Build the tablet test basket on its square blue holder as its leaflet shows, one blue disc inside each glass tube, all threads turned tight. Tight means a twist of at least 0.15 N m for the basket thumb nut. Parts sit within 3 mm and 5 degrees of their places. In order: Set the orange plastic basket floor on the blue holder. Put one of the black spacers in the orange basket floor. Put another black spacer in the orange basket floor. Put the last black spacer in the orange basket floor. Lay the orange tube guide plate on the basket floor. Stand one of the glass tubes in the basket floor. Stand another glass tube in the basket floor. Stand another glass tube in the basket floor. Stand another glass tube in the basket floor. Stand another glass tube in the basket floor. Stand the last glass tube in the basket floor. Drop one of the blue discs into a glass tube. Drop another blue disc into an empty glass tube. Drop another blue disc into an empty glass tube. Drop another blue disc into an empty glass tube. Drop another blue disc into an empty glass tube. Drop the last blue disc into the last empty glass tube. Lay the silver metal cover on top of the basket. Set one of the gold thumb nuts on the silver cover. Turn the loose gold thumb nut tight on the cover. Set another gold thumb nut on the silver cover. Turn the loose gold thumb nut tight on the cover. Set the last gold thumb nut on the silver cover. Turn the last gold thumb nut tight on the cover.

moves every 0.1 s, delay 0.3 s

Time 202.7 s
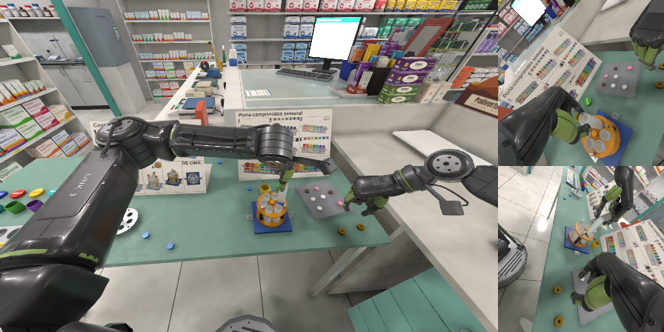C541 R585606320500600501407500536018t515524624i515570625m506543574r490541566l478539560e634554244 L531592335500600500456500410011t515472624i515437625m507455563r490457555l478458551e443547320

hold
hold
L497499500
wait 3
L500499499
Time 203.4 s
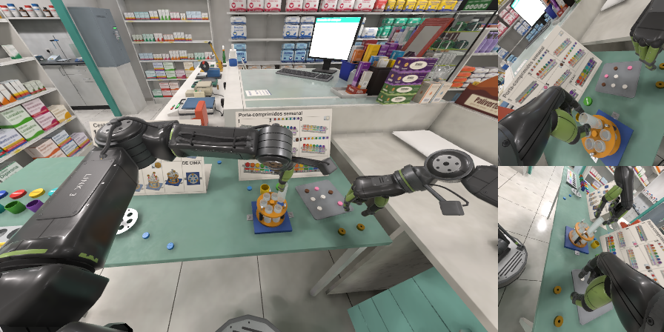C541 R585606320500600501407500536018t515524624i515570625m506543574r490541566l478539560e633555244 L530592335500600500456500410011t515472624i515437625m507455563r490457555l478458551e442547320

L500501499499500499500
L500504499
L499505499500500500500
L499505499
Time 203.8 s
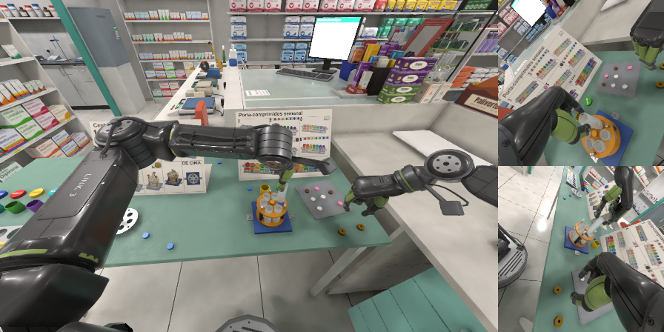C541 R585606320500600501407500536018t515524624i515570625m506543574r490541566l478539560e634555244 L531592335500600500456500410011t515472624i515437625m507455563r490457555l478458551e442547320

L499505499
hold
hold
L498499499
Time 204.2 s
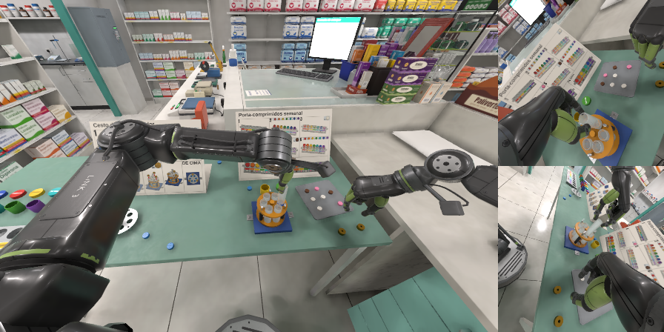C541 R585606320500600501407500536018t515524624i515570625m506543574r490541566l478539560e634555244 L531595335501600499456500410011t515472624i515437625m507455563r490457555l478458551e442549320

hold
hold
L499500499
L499502499
L499503499
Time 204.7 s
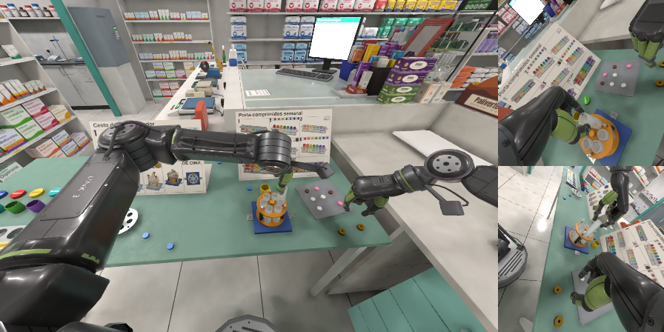C541 R585606320500600501407500536018t515524624i515570625m506543574r490541566l478539560e634555244 L531596335501600499456500410011t515472624i515437625m507455563r490457555l478458551e442549320

L499504499
L499504499
L499505499
L499505499
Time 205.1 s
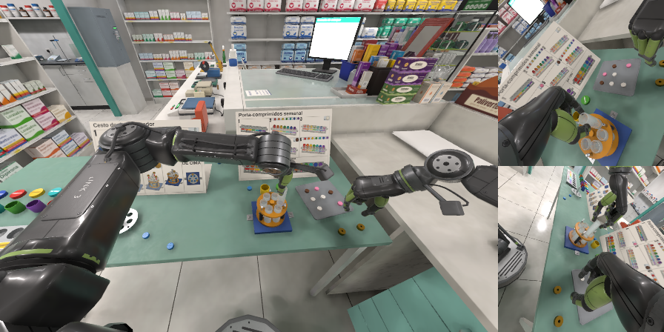C541 R585606320500600501407500536018t515524624i515570625m506543574r490541566l478539560e633555244 L531597335501600499456499410011t515472624i515437625m507455563r490457555l478458551e442550320

L499505499
L499505499
L499504499
L498504499
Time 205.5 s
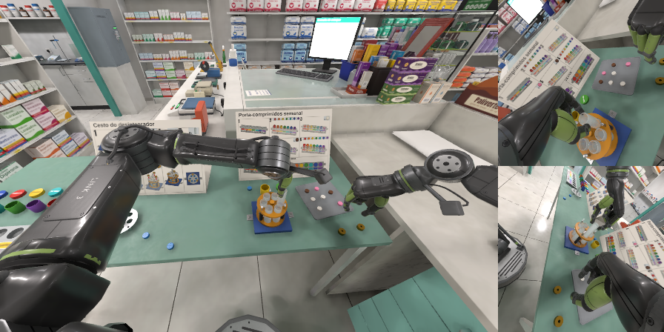C541 R585606320500600501407500536018t515524624i515570625m506543574r490541566l478539560e634555244 L531600335501600499456500410011t515472624i515437625m507455563r490457555l478458551e442551320

L498505499
L499505499
L499504499
L499504499
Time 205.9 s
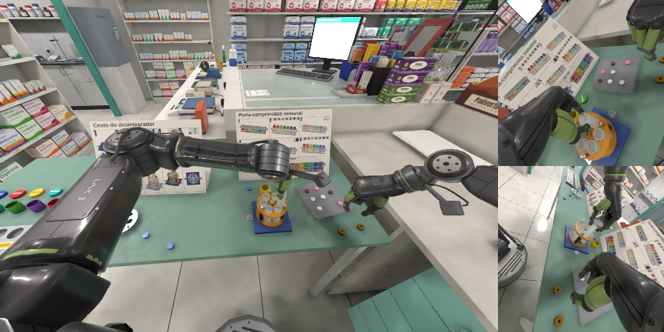C541 R585606320500600501407500536018t515524624i515570625m506543574r490541566l478539560e633555244 L531602335501600499456499410011t515472624i515437625m507455563r490457555l478458551e442553320

L499505499
L499505499
L499505499
L499504499
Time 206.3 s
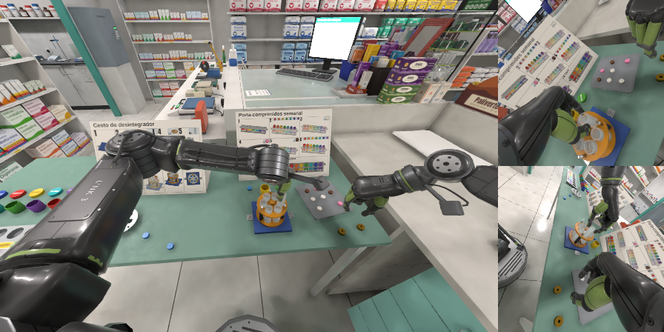C541 R585606320500600501407500536018t515524624i515570625m506543574r490541566l478539560e633555244 L531604335501600499456500410011t515472624i515437625m507455563r490457555l478458551e443554320

L498504499
L498505499
L499505499
L499505499t500493498
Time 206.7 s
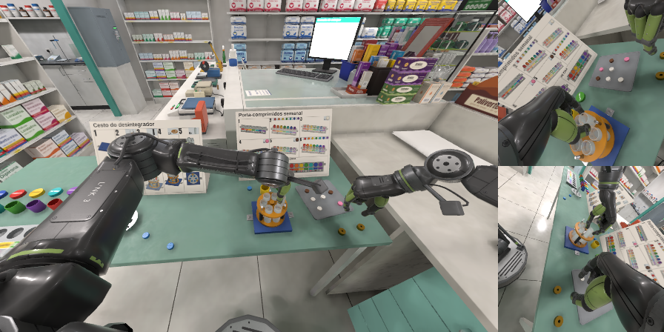C541 R585606320500600501407500536018t515524624i515570625m506543574r490541566l478539560e634555244 L531607335501600499456500410011t515472624i515437625m507455563r490457555l478458551e443556320

L499503499t500496499i500504499
Lt500501500i500499500
Lt500502500i500498500
Lt500504500i500496500
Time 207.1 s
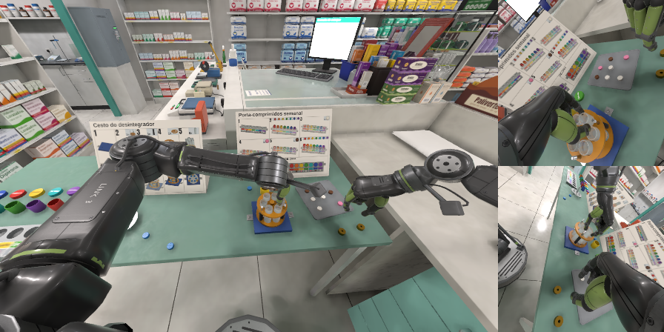C541 R585606320500600501407500536018t515524624i515570625m506543574r490541566l478539560e633555244 L531610335501600499456499410011t515472624i515436625m507455563r490457555l478458551e443557320

hold
Lt500501500i500497500m500501502r500501502l500501501
Li500498500m500501506r500502504l500501503
Lm500502507r500504505l501502506
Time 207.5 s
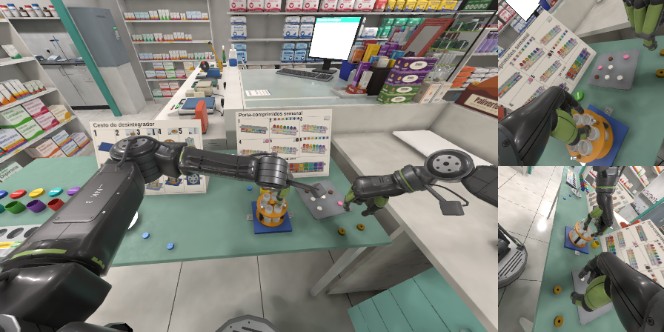C541 R585606320500600501407500536018t515524624i515570625m506543574r490541566l478539560e634555244 L531610335501600499456499410016t515475624i515433625m507455563r490457555l478458551e443558320

Lt500501500i500499500m500501507r500502506l500500504
Lt500501500m500500503l500500502
Lm500500502l500500502
Lm499500502r500500502
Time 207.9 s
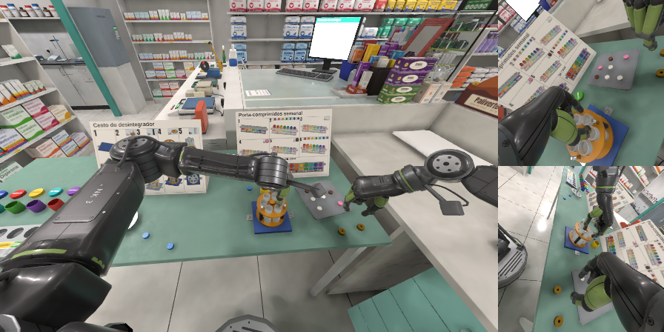C541 R585606320500600501407500536018t515524624i515570625m506543574r490541566l478539560e634555244 L531610335501600499456499410017t515476624i515431625m507457569r490460560l478460555e443558320

Lr500500502
L498495500m500499502r500500502l500500502
L499488500r500500502e500490501
L499482499
L499481498l501501501
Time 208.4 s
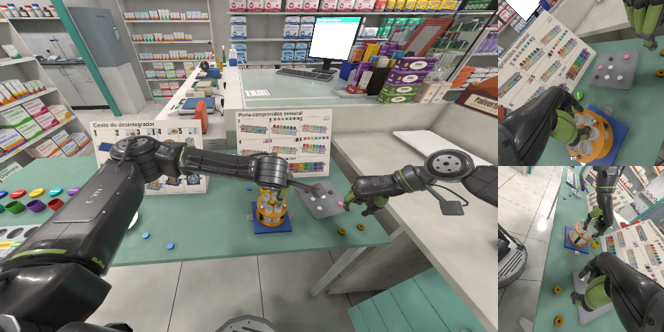C541 R585606320500600501407500536018t515524624i515570625m506543574r490541566l478539560e634555244 L531610335501600499456500410018t515476624i515430625m506458573r490460564l478460557e443558320

L499486499
hold
L498498499
hold
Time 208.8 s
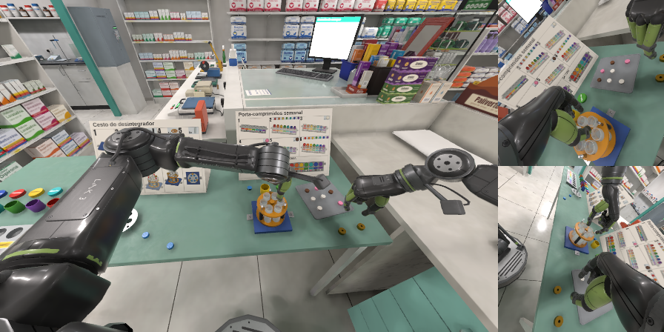C541 R585605320500600501407499536018t515524624i515570625m506543574r490541566l478539560e633554244 L531602335501600499456500410018t515476624i515430625m507457574r490460566l478461559e443553320

L499499499
Lt500501501i500498501
Lt500509502i499488502
Lt500522502i500477501
Lt500530499i500471498
Lt500526497i501477496
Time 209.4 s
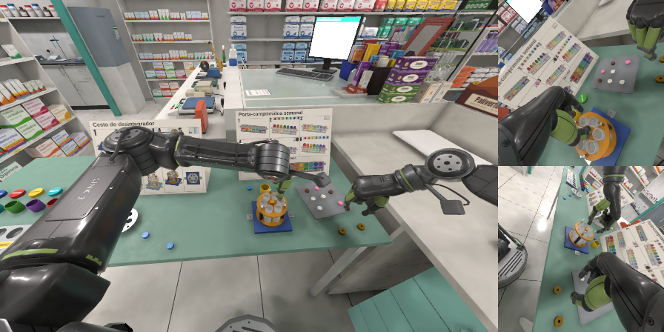C541 R585606320500600501407500536018t515524624i515570625m506543574r490541566l478539560e634554244 L531602335501600499456500410019t515477624i515429626m507457574r490460566l479461560e443552320

hold
hold
hold
L498498500t501500500i499500500
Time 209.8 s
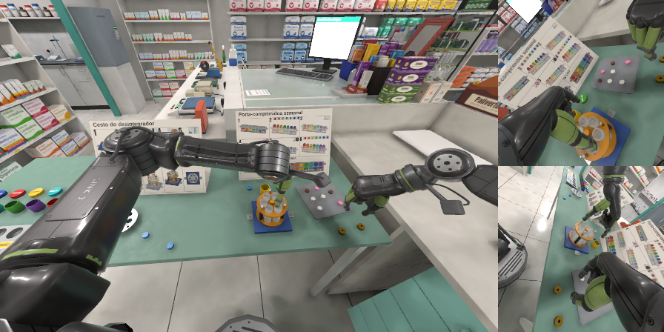C541 R585606320500600501407500536018t515524624i515570625m506543574r490541566l478539560e634554244 L531602335501600499456500410063t515506625i515398625m507457574r490460566l479461560e443552320

L494494505t500489501i499511500
L488492512t500485501i500511500
L479500521t500486499i500510497
L473510528t500490493i500510487
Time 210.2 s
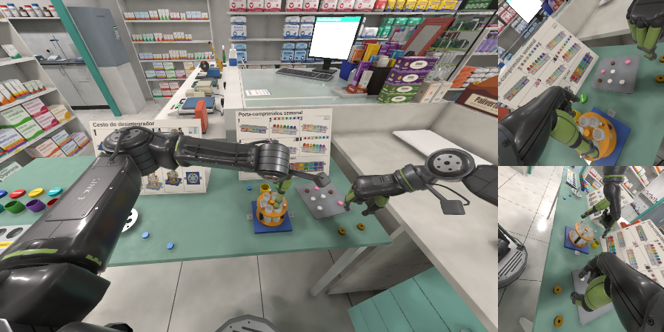C541 R585606320500600501407500536018t515524624i515570625m506543574r490541566l478539560e633554244 L531601335501600499456499410068t515511623i515399625m507457574r490460566l479461560e442552320

L469516533t500489486i501511483
L469519534t500490484i501510486
L471525532t501489488i501509493e479511494
L475529530t501495494i501503498
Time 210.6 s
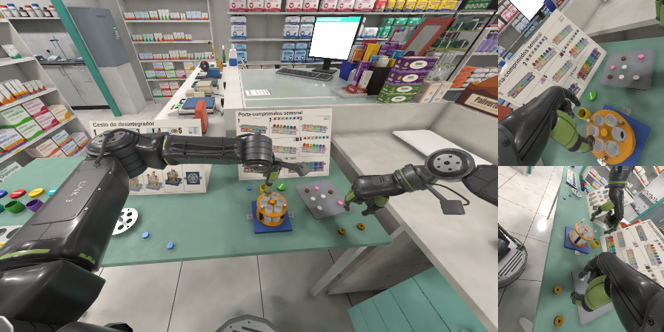C541 R585606321500600501407499536018t515524624i515570625m506543574r490541566l478539560e634554244 L522603345501600499456499410041t515493621i515418618m507457574r490460566l479461560e435553319

L477532527501500500500i500504500
L480531525t500499500i500501500
L483528520t500497500i501503499m500500498r500499498l500500499
L486524515t499500500i500501500m499500500r500499500l500499500
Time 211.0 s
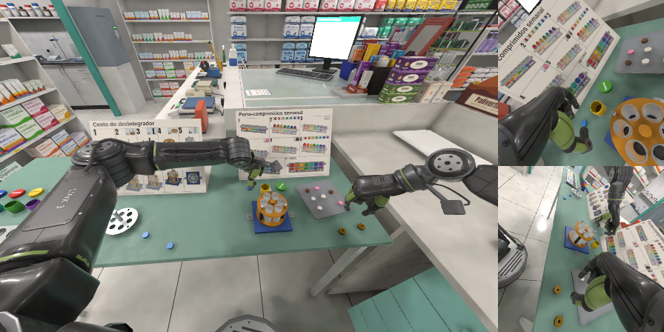C541 R585605320500600501407500536018t515524624i515570625m506543574r490541566l478539560e634554244 L511614360501600499456499410025t516481606i517427607m507457574r490460566l479461560e426558317

L491518508t500498500i500503500m500500499r500500499l500500499
L496512503i500499501m500500501r500500501l500500501
L499506500i500501500l500501500
Li500499500m500500501l500500501
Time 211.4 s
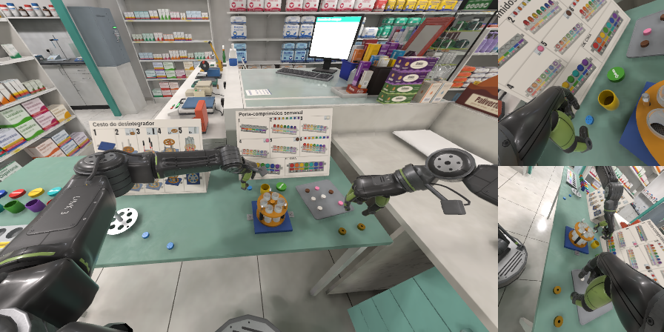C541 R585605320500600501407500536018t515524624i515570625m506543574r490541566l478539560e634554244 L504626368500600500456500410022t516480606i517429607m506457573r490459565l479461559e423565315

Li500499500
hold
hold
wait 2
L500498499
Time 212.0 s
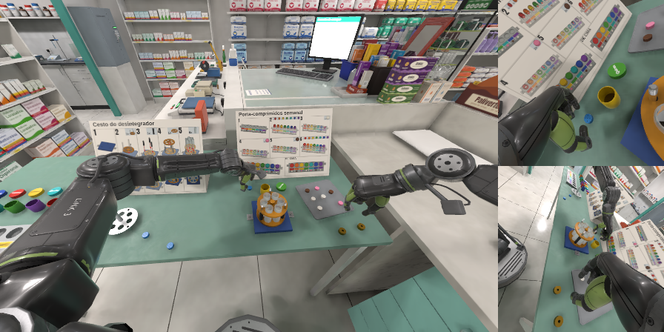C541 R585605320500600501407500536018t515524624i515570625m506543574r490541566l478539560e634554244 L504629368501600500456500410021t516478606i517428608m506457574r490459566l478461560e423567315

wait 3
L499505500
L500511500
L500514499e505504501
L499513499
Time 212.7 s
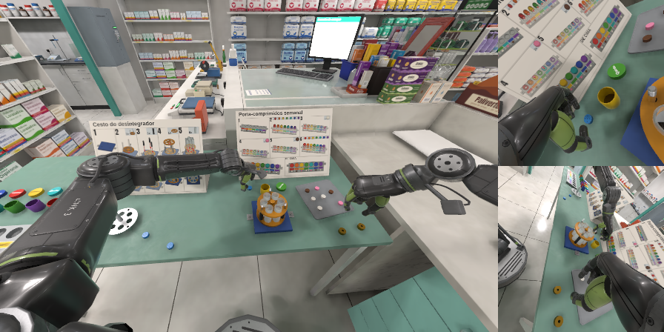C541 R585605320500600501407500536018t515524624i515570625m506543574r490541566l478539560e634554244 L504629368501600500456500410021t516478606i517428608m506457574r490459566l478461560e424567315

L498510500
L499507499
hold
hold
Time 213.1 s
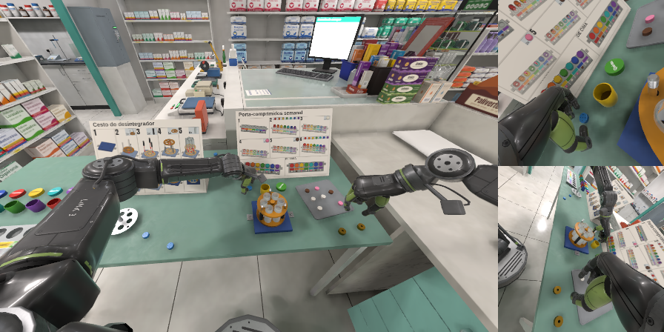C541 R585606320500600501407500536018t515524624i515570625m506543574r490541566l478539560e634554244 L504635369500600500456500410021t516478606i517428608m506457574r490459566l478461560e425569315

L499499499
Lt501488500i501511500
Lt501497500i500502500r500500499l500500499
Lt500497499i500503499m500500497r500500497l501500497
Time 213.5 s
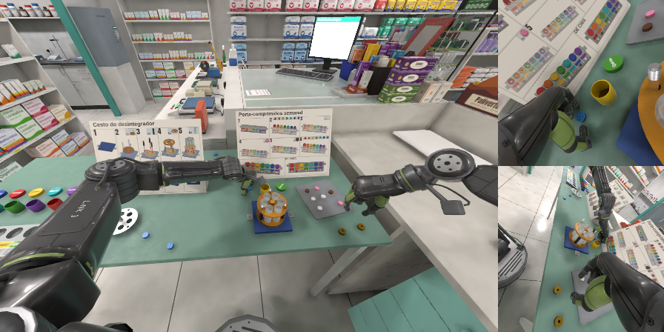C541 R585606320500600501407500536018t515524624i515570625m506543574r490541566l478539560e634554244 L504637369501600500456500410021t516478606i517428608m506457574r490459566l478461560e425570315

Lt501496500i501505500m500500501r500501500l501500500
Lt501493500i501505500m500500501r500500501l500500501
Lt501498500i501504500
Lt500503499
